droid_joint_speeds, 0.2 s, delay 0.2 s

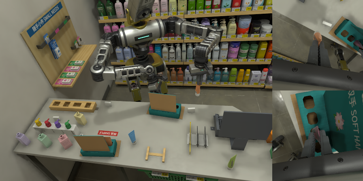R joints 85 25 -98 111 61 -71 31, 433 -5 109, 35 19 -92, 84 -50 21, 13. L joints 89 39 -76 85 -92 103 37, 508 204 228, 1 -1 -100, -16 -99 1, 2. Torso joints 465. Base. Camera 1286 -220 1027, -73 6 -68, 22 96 -15

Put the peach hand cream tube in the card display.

[0.05, 0.02, 0.04, 0.06, 0.06, -0.05, 0.01, 0.76, -0.09, 0.07, 0.08, 0.68, -0.02, -0.16, 1.96, 0.97, 0.000, 0.000, 0.000, 0.00]
